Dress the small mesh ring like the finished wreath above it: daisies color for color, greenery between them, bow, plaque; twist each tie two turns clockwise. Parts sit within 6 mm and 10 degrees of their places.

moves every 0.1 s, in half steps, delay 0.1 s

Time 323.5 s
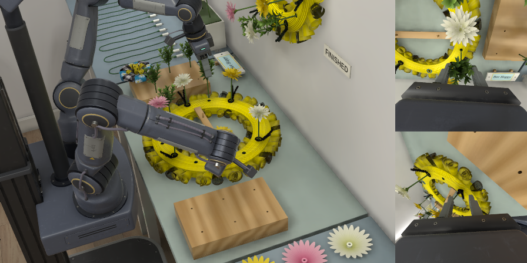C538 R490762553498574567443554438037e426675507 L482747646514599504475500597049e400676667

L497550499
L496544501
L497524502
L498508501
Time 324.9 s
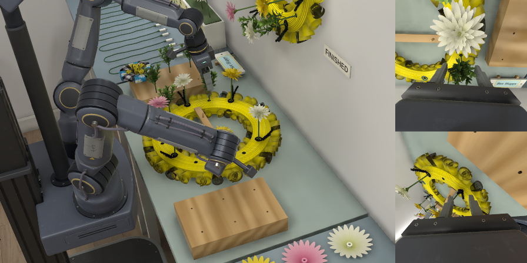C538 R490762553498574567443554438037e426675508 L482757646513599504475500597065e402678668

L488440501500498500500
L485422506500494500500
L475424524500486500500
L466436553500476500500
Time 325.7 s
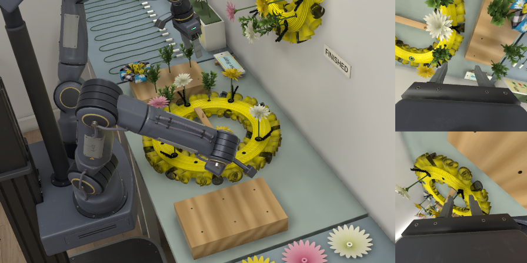C538 R490762553498574567443554438037e426675507 L472736664512599507449500586065e388673668

L472508590500462500500
L475514593500462500500
L478520595500464500500
L485526593501468502500
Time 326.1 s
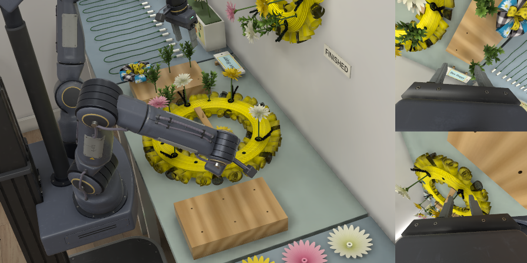C538 R490762553498574567443554438037e426675507 L466738684510599510426501568065e383673670

L490528580501476502500
L495526557502484499500
L496518532502492499500
L496506512
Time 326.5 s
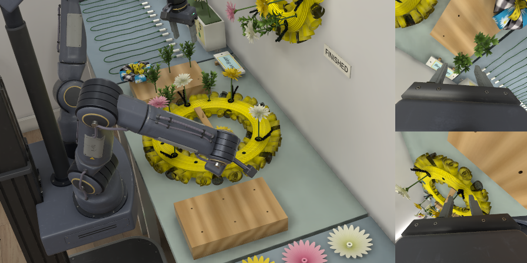C538 R490762553498574567443554438037e426675507 L465744699508599512416500555065e385674672

hold
hold
hold
hold
L500518500
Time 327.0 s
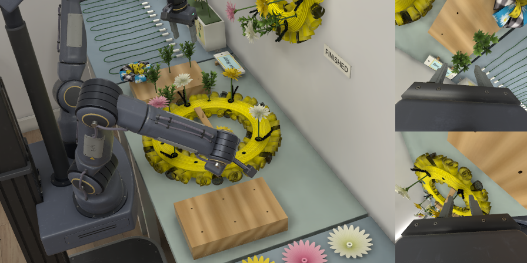C538 R490762553498574567443554438037e426675508 L465744700507599512416500555065e385675673

L502538503
L503548505
L503548505
L501540504e510510515
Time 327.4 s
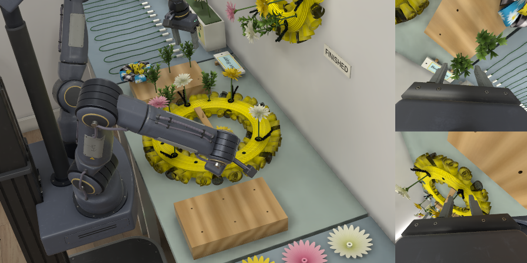C538 R490762553498574567443554438037e426675508 L466752701507599512416500555065e387676674

L499528503
L498512501
hold
hold
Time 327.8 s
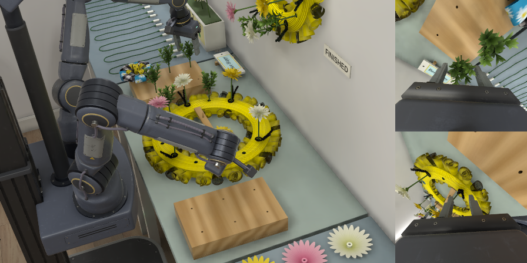C538 R490762553498574567443554438037e426675508 L466758701507599512416500555065e389677676

L498498501500500500478
hold
L499500498
hold
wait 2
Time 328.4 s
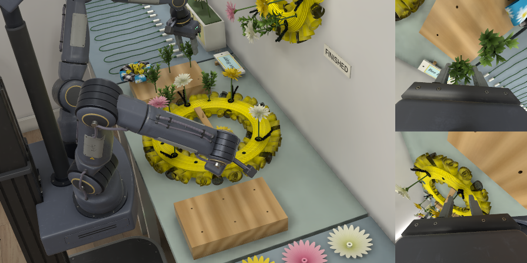C538 R490762553498574567443554438037e426675508 L466758701507599512416500555050e389677676

hold
hold
L498474501
L497448499
L497426495
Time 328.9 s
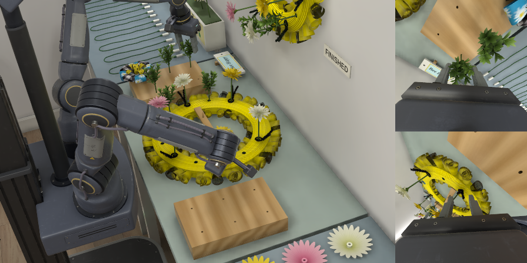C538 R490762553498574567443554438037e426675508 L466754701507599512416500555050e389677676

L499414488
L500408466500504500500
L500412444500510500500
L501424424500516500500
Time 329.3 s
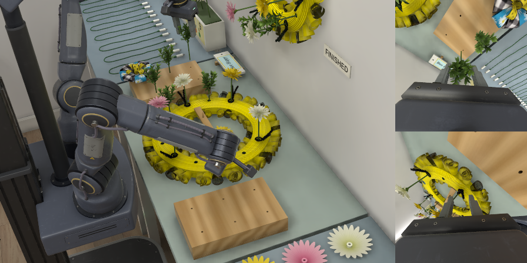C538 R490762553498574567443554438037e426675508 L466736696508599512417500556049e386675673

L502434411500520500500
L502444404500522500500
L502454401498524501500
L502460394498526501500
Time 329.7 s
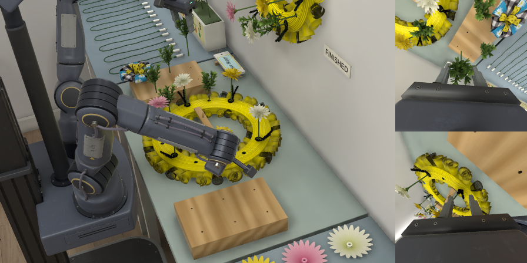C538 R490762553498574567443554438037e426675507 L467722677510599511427500568049e383672669

L502468394500528500500
L502476394499528498500
L502480391497530499500
L501486390500532500500
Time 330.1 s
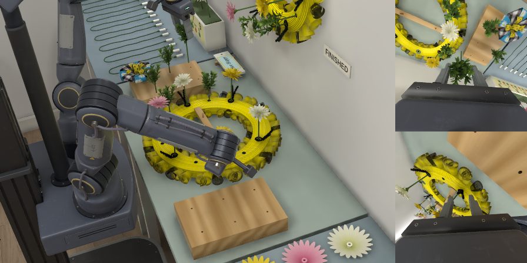C538 R490762553498574567443554438037e426675507 L468716653512599508443500582049e385671665

L501492390500532500500
L501498390500532500500
L501502390498532501500
L502510391498530501500e544506479
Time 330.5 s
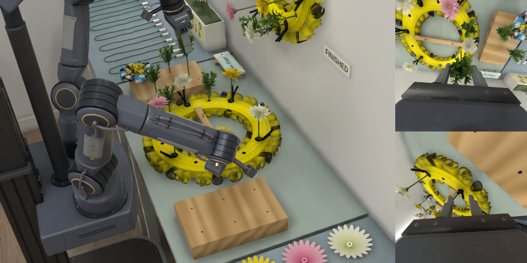C538 R490762553498574567443554438037e426675507 L469715629513599506465499594049e391671661

L501516392499530498500e545508476
L500520395499530498500
L500524395499530498500
L501532397499528498500
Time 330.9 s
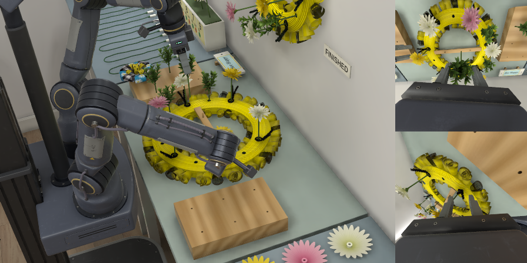C538 R490762553498574567443554438037e426675507 L469719605514599502487499599049e401673655

L501538397500526500500
L499544401500524500500
L500550405498524501500
L501552414497520499500
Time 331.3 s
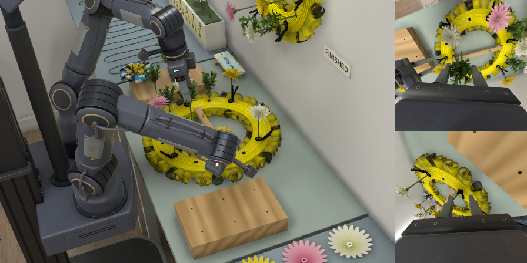C538 R490762553498574567443554438037e426675508 L470728583514599500507499600049e411675644

L500552427499516498500
L498544448499510498500
L497532468500506500500
L498516487
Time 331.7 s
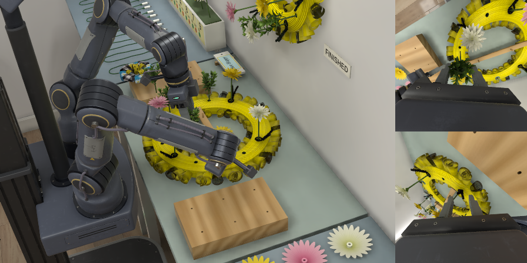C538 R490762553498574567443554438037e426675508 L470738568514599498517500599049e418679635

L498504497
hold
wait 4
L498498504
hold
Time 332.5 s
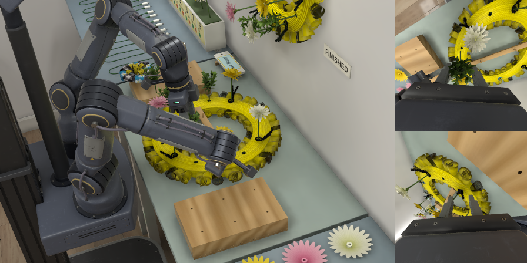C538 R490762553498574567443554438037e426675508 L470740567513599498518499598049e419680634

hold
hold
L497500507
L497504509
L497510507
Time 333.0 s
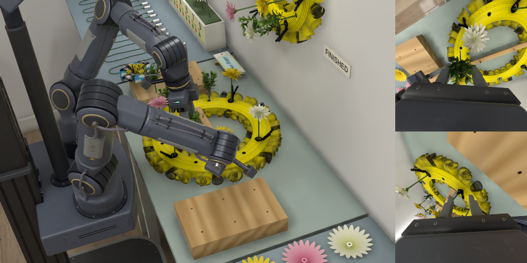C538 R490762553498574567443554438037e426675508 L470740568513599498518499598049e419680634

L498518504
L497526502
L497532502e512508506
L497542502
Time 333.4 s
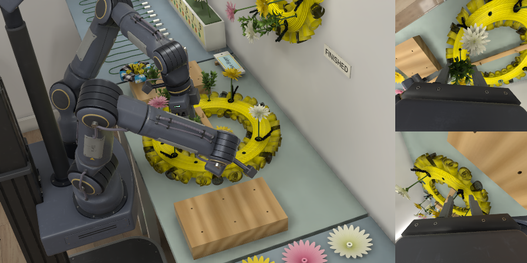C538 R490762553498574567443554438037e426675508 L470745568513599498518499598049e419680635

L498550501
L498552501
L497544502
L497524502
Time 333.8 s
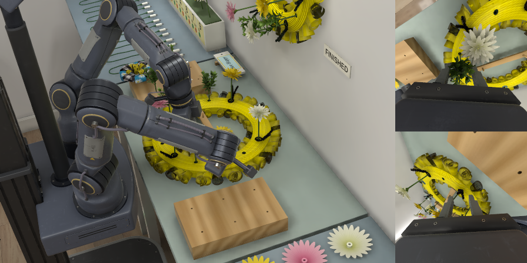C538 R490762553498574567443554438037e426675508 L470756569513599498518499598049e422682635

L498506501
hold
hold
L497498502499500498517
hold
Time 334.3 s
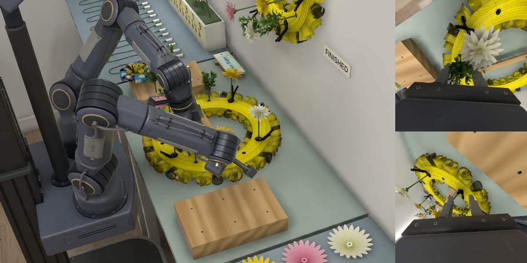C538 R490762553498574567443554438037e426675508 L470758568513599498518500598049e423683635

hold
hold
hold
hold
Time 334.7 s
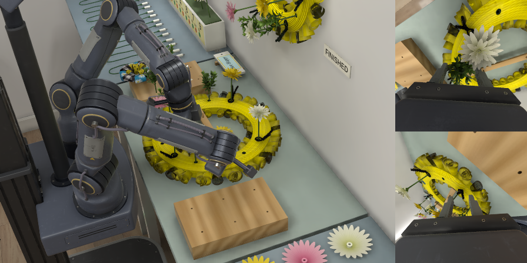C538 R490762553498574567443554438037e426675508 L470758569514599497518500598066e422682636

L497496499
L496478501
L492456503
L489444505
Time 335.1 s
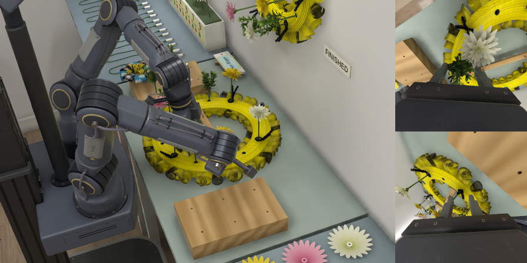C538 R490762553498574567443554438037e426675508 L470755569514599498518500598066e422682636

L485444510
L480450534500504500500
L472458558500506500500
L467470582500508500500
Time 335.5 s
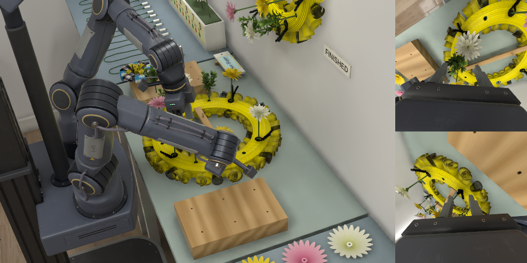C538 R490762553498574567443554438037e426675508 L467743573514599497520500598066e417678639

L463478594500512500500
L462486597501516502500e439486574
L462490599501518502500
L464494598500518500500
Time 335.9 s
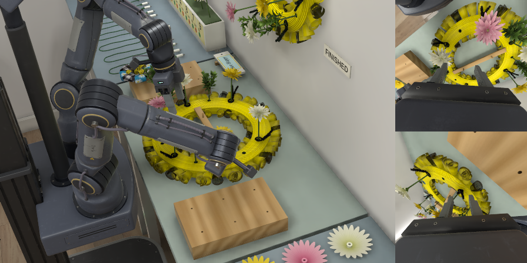C538 R490762553498574567443554438037e426675507 L459739594513599496529500596066e404674655

L463496601500518500500
L461498602501518502500
L462500599501518502500
L464502598500518500500
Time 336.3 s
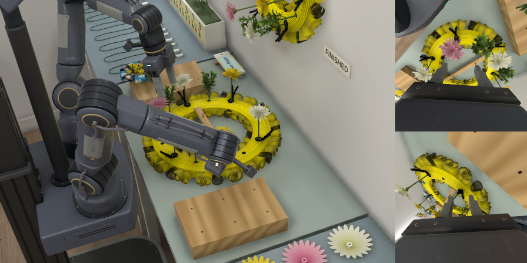C538 R490762553498574567443554438037e426675507 L452739615513599494542500591066e385671665

L465504600500518500500
L464506598503518501500
L463506601503516501500
L464508598500510500500
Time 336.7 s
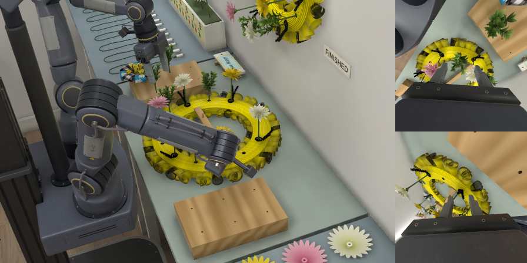C538 R490762553498574567443554438037e426675507 L444740637512599492554500584066e365670665

L464510598500506500500
L466510592
L471512581
L478512559
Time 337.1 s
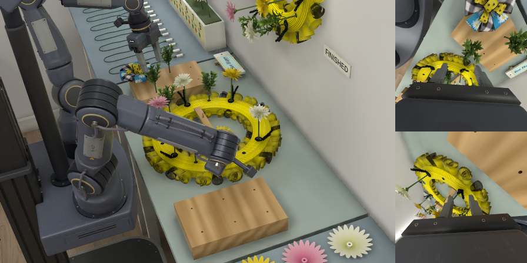C538 R490762553498574567443554438037e426675507 L437742658512599491557500582066e354670659

L486510539
L493506517
hold
hold
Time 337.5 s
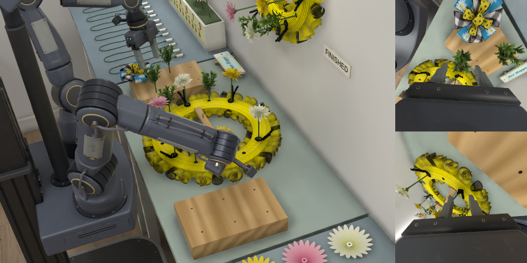C538 R490762553498574567443554438037e426675507 L435744665512599492557500582066e352670657

hold
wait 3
L499500498
hold
L497500499500502500500
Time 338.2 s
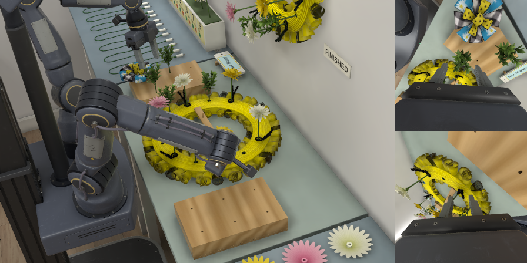C538 R490762553498574567443554438037e426675507 L435744665512599492557500582066e352670657

hold
hold
L501518497
L502536496
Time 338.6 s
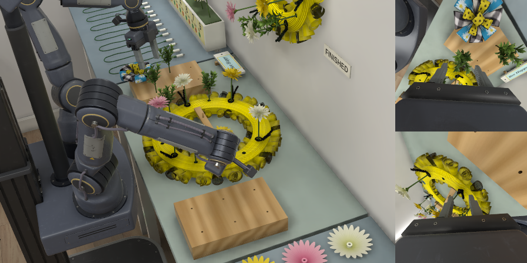C538 R490762553498574567443554438037e426675507 L435744664511599492558500582066e352670658

L502546496
L502548496
L503540498
L502526499
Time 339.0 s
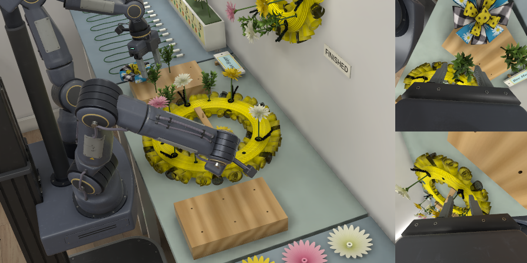C538 R490762553498574567443554438037e426675507 L436754663511599492558500582066e356670660

L499512498
hold
hold
L497498499500500500478
hold
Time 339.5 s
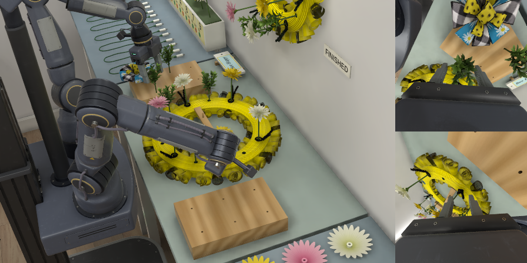C538 R490762553498574567443554438037e426675507 L436758663511599492558500582066e357670661

hold
hold
hold
hold
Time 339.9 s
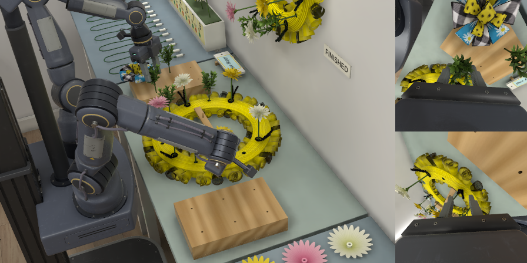C538 R490762553498574567443554438037e426675507 L436758663511599492558500582045e357670661

hold
hold
L498476501
L500452500
L498436497500500500497
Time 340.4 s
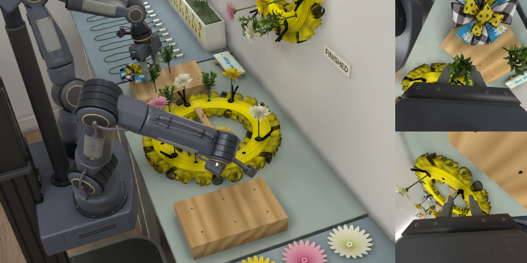C538 R490762553498574567443554438037e426675507 L436754663511599492558500582045e357670660

L494432492500500500509
L487438470500502500500
L480444443500506500500
L476456419500514500490
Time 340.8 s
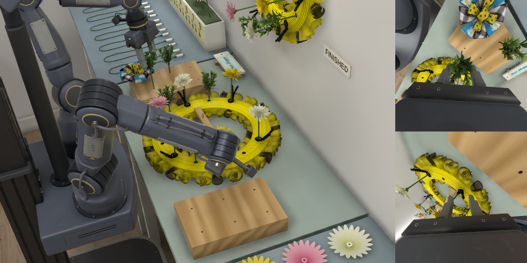C538 R490762553498574567443554438037e426675507 L435741659511599492558500581044e352670658

L473468405500520500509
L474478396500526500500
L476484392498530501490
L482492393498532501500
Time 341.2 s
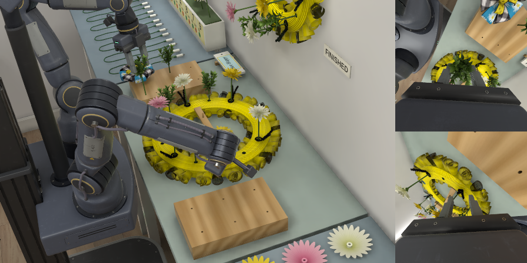C538 R490762553498574567443554438037e426675507 L429734638510599491571499571043e347671657

L490496415498526501500
L494498460
hold
hold
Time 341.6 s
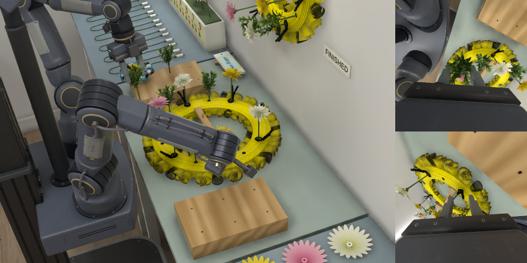C538 R490762553498574567443554438037e426675507 L428733623508599489580500560043e351671660

L497500499
L497498499500500500507
hold
hold
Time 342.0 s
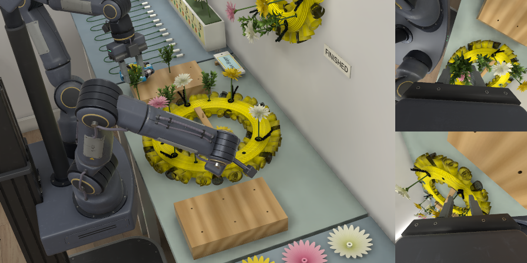C538 R490762553498574567443554438037e426675507 L427733623508599489580500560043e351671660

L498500501
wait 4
L496496488
L497492471500502500500
L499494442500508500500
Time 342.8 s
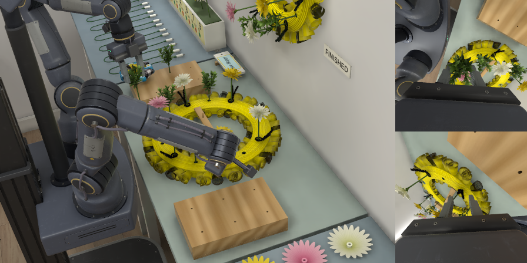C538 R490762553498574567443554438037e426675507 L427733623508599489580501560043e351671660

L505500419500514500500
L520508406499522498500
L537514406499530498500
L551520419499530498500
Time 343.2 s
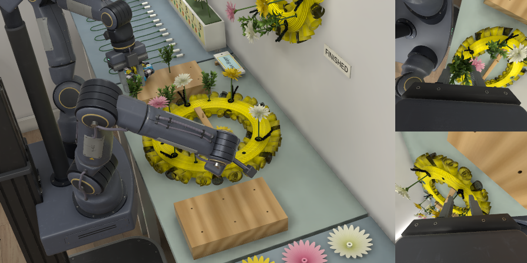C538 R490762553498574567443554438037e426675507 L429733607507599489586500551043e366670664

L559524437499526498500
L551524462499518498500
L539520483499510498500
L518510497499504498500
